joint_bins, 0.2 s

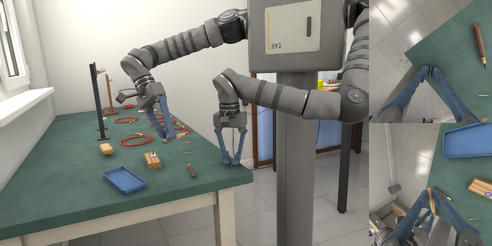R joints 54 66 -63 107 116 -77 -110, 505 -264 129, 13 48 -87, -23 -84 -50, 10. L joints 43 -3 -75 94 93 -134 -41, 354 -130 15, -1 0 -100, 9 -100 0, 12. Camera 1142 213 367, -81 -53 -24, -53 85 -8

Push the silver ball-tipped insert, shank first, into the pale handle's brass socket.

128 128 128 128 128 128 128 0 125 128 131 128 125 128 124 25
